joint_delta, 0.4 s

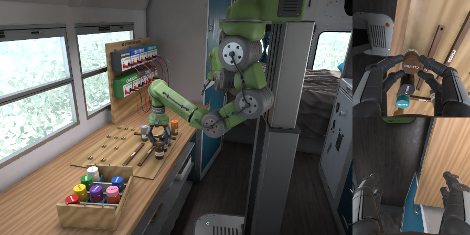R joints 80 -16 74 60 107 162 26, 150 -595 169, 0 0 -100, 100 2 0, 126, tips 18 -74 147, 18 74 147, -18 74 147, -18 -74 147. L joints -29 -23 60 74 122 145 -25, 396 18 94, 0 0 -100, 100 6 0, 28, tips 19 22 146, 18 -22 146, -18 -22 146, -18 22 146. Torso joints 707. Base. Camera 169 1059 634, 13 -92 -37, -99 -14 0

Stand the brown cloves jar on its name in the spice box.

Rr500500500 L500507481504512483513479t500488497i500516495m500515495r500483495 B500500500
